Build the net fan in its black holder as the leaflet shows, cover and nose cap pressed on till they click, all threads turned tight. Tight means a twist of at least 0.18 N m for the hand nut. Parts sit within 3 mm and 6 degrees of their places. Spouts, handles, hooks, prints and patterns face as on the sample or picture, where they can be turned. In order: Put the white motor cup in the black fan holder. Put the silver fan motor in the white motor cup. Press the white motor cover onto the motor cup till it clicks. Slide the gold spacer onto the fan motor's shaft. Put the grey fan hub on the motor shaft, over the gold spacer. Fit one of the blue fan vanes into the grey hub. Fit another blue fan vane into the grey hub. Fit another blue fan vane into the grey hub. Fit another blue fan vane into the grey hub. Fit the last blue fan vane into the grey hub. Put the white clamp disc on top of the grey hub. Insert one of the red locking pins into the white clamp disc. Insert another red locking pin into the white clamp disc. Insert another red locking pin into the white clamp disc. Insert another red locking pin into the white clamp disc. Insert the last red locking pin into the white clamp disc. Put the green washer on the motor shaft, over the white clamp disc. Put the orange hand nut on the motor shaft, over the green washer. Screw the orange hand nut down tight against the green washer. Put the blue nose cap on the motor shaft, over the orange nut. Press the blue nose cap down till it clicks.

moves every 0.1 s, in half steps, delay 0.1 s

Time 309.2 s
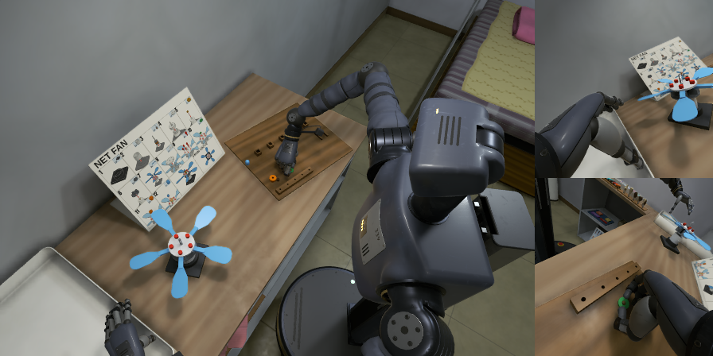C555 R536767452512599492458498409008t518530607i518562608m506544567r491540560l479539554e594667476 L426732302490582556560550438096t515512623i521394624m504394625r487393622l472396602e519700237

R482458483500502500500
R464452467500504500500
R446452450500508500500i501495498m500501498r499501499l500501499
R434454436500510500500
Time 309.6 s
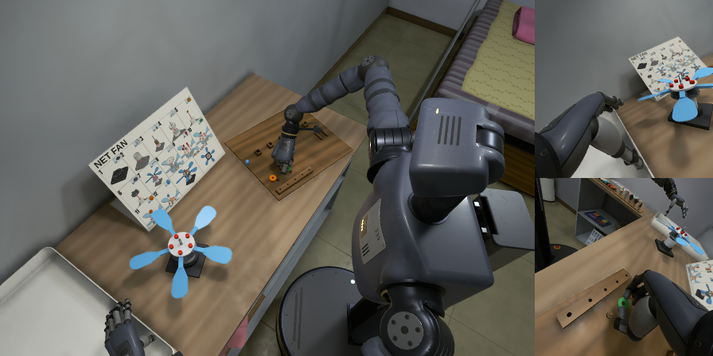C555 R530758447512599492456498410008t518530607i518562608m506544564r491541557l479540552e592661476 L426732302490582556560550438096t515512623i521394624m504394625r487393622l472396602e519700237

R427458428500512500500
R425460427498514501500m500501499r500501499l500501499
R424464425498514501500
R423466423500514500500
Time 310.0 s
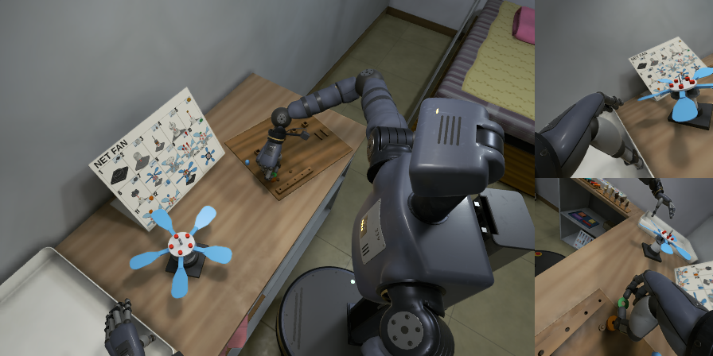C555 R515749432511599491449497414008t518530607i518562608m506545563r490542556l478542551e592673475 L426732302490582556560550437096t515512623i521394624m504394625r487393622l472396602e519700237

R422468422500514500500
R423468423500514500500
R424470422500514500500
R426468422500514500500
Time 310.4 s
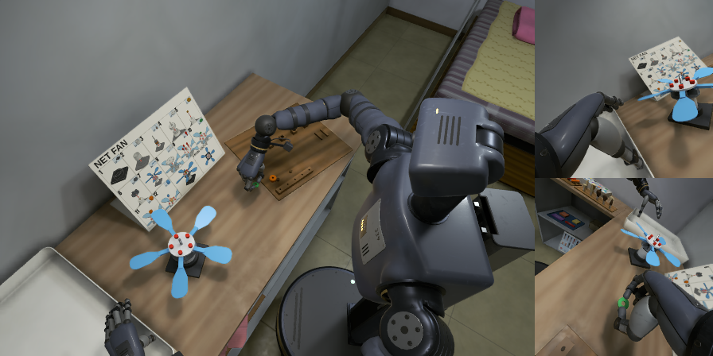C555 R500743417510599490441498419009t518530607i518562608m506545562r490542556l478542551e581691470 L426732302490582556560550437096t515512623i521394624m504394625r488393622l472396602e519700237

R425468420501514502500
R424468421501514502500
R424468422498514501500
R426468422498514501500
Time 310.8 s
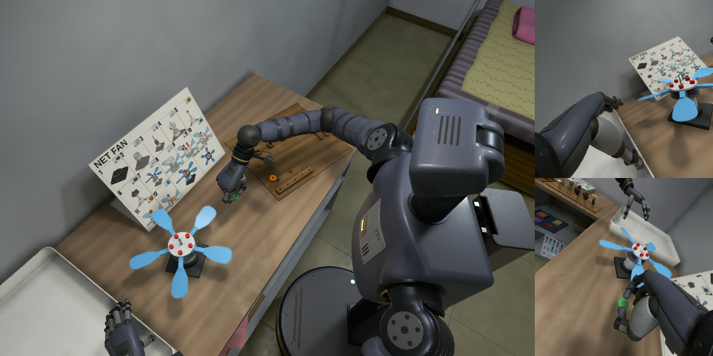C555 R482736398509599489433498426009t518530607i518562608m506545562r490542556l478542551e563701461 L426732302490582556560550437096t515512623i521394624m504394625r488393622l472396602e519700237

R426470422500512500500
R426468422501512502500
R426470422501514502500
R426472422500514500500
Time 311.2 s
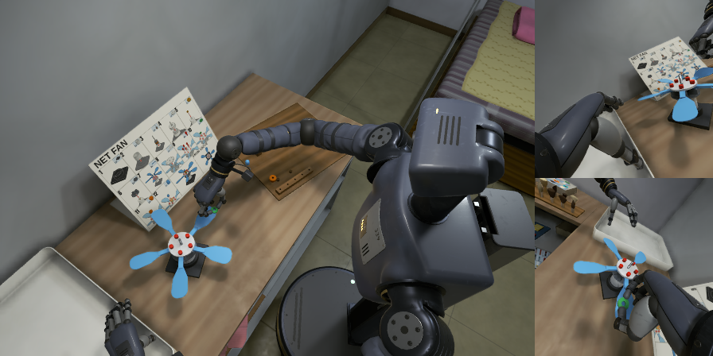C555 R468730384508599488427498432009t518530607i518561608m506545562r490542556l478542551e545705448 L426732302490582556560550437096t515512623i521394624m504394625r488393622l472396602e519700237

R426476422500512500500
R427480423501510502500
R436492432499508503500
R448506446499506503500
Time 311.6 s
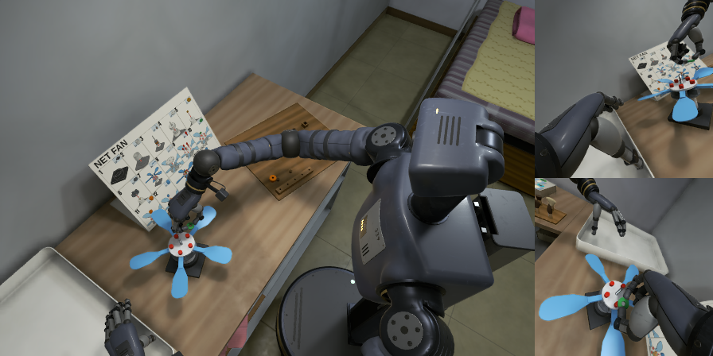C555 R451725365507599488421499439009t518530607i518561608m506545562r490542556l478542551e528702432 L426732302490582556560550438096t515512623i521394624m504394625r488393622l472396602e519700237

R469522467
R486530487
R497522499
hold
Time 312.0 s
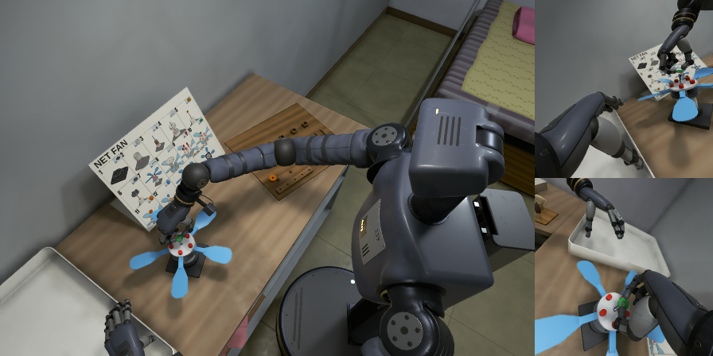C555 R445729359507599488420498441009t518530607i518561608m506545562r490542556l478542551e523702424 L426732302490582556560550438096t515512623i521394624m504394625r487393622l472396602e519700237

hold
hold
hold
R500500500504500491500
R497502499509500484500
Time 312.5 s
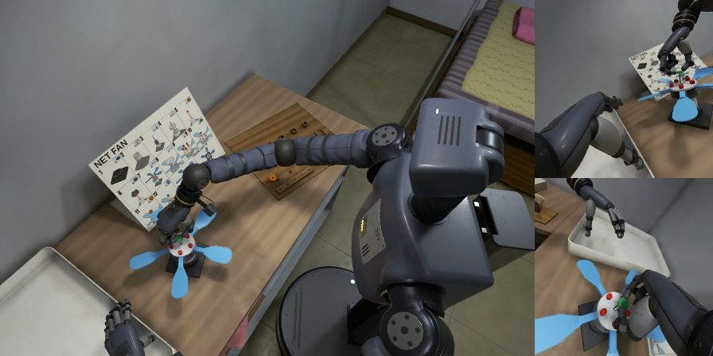C555 R445729359506599488420498441009t518530607i518561608m506545562r490542556l478542551e524703424 L426732302490582556560550438096t515512623i521394624m504394625r487393622l472396602e519700237

R496502497512500480500t500504497i501496499r500501500
R499504498512500480500
R499504498507500487500
R500504500
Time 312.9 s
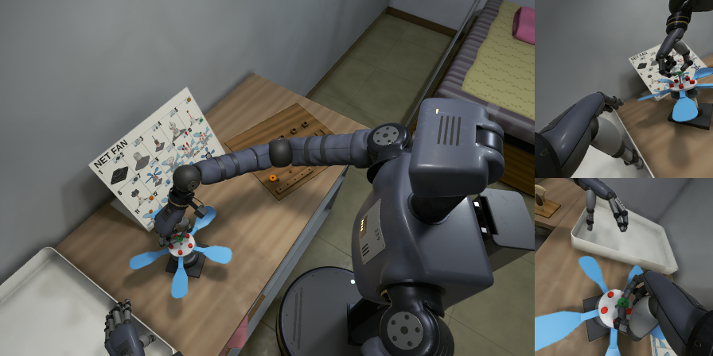C555 R445730359519598495420513441008t518530607i518562608m506545562r490543556l478542551e519698419 L426732302490582556560550438096t515512623i521394624m504394625r487393622l472396602e519700237

R501506502
R501508502
R500508500
R500508500
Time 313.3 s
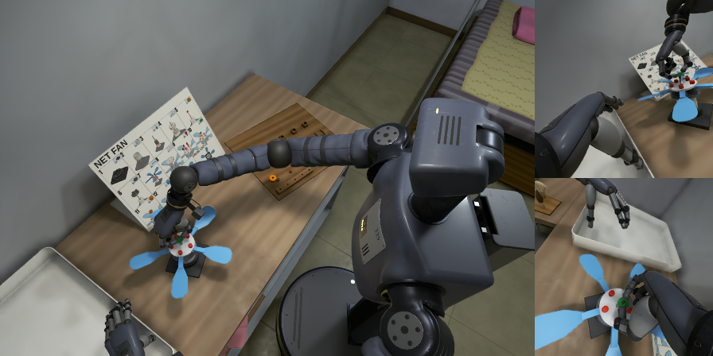C555 R445731359521598496421515441008t518530607i519562608m506545562r490543556l478542551e518698418 L426732302490582556560550438096t515512623i521394624m504394625r488393622l472396602e519700237

hold
R500502500
hold
hold
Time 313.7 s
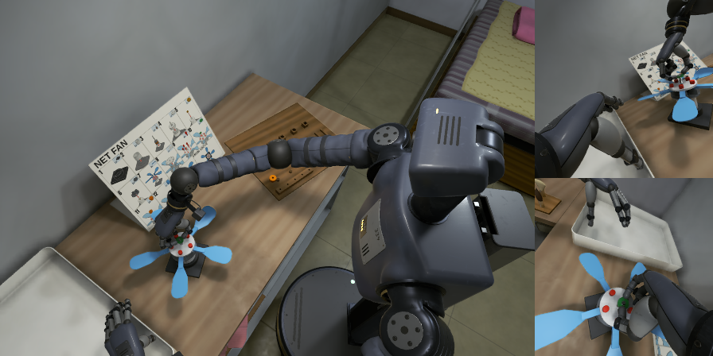C555 R445733359521598496421515441008t518530607i519562608m506545562r490543556l478542551e518698418 L426732302490582556560550438096t515512623i521394624m504394625r487393622l472396602e519700237

R500506500
R500512500
R502514499
R500510500
hold
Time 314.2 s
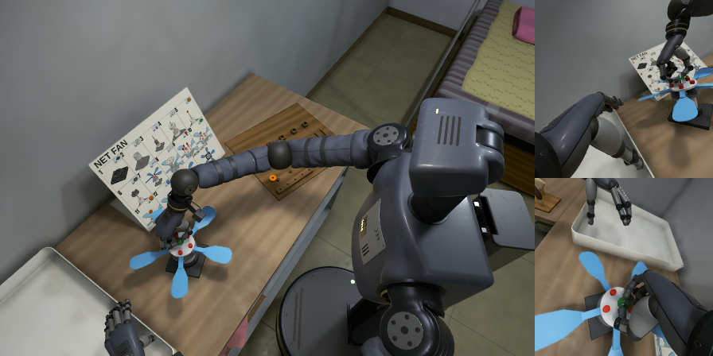C555 R445734359521598496421515441008t518530607i519562608m506545562r490543556l478542551e519699418 L426732302490582556560550438096t515512623i521394624m504394625r487393622l472396602e519700237

R500502500
hold
hold
Rt500503498i500496499
Rt500501499i500499499
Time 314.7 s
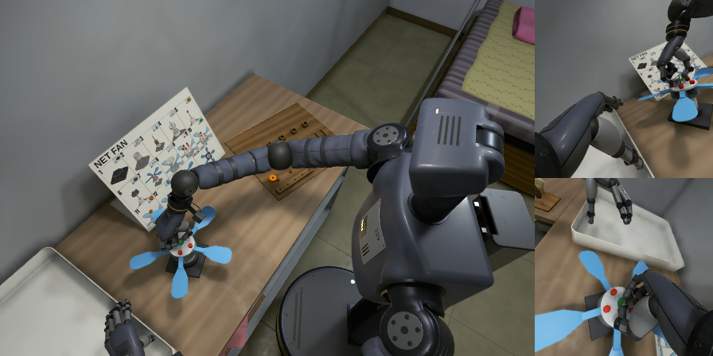C555 R445735359521598496421515441008t518530607i519562608m506545562r490543556l478542551e519699418 L426732302490582556560550438096t515512623i521394624m504394625r487393622l472396602e519700237

Rt500499500i500501500
Rt500497500i500502500
Rt500496501i500503500
Rt500495500i500506499m500500501r500500501l500500501
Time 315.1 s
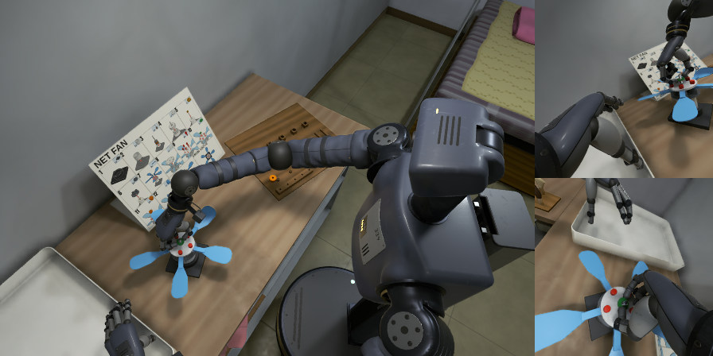C555 R445735359521598496421515441010t518530607i518563609m506545562r490543556l478542551e519699418 L426732302490582556560550438096t515512623i521394624m504394625r487393622l472396602e519700237

Rt499497499i499504499m500499505r500499502l500498504
Rm500498507r500498506l500499503
Rm500498508r500499504l500499504
Rm500500506l500500503
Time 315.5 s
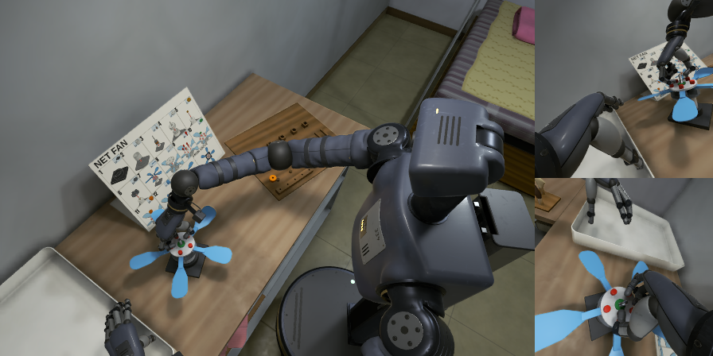C555 R445735359521598496421515441017t517525606i517568608m506544567r490541559l478541554e519699418 L426732302490582556560550438096t515512623i521394624m504394625r487393622l472396602e519700237

R500498500m500500504r500500502l500500503
hold
R502494499m500500501r500500502l500500502
R502484499m500500501r500500502
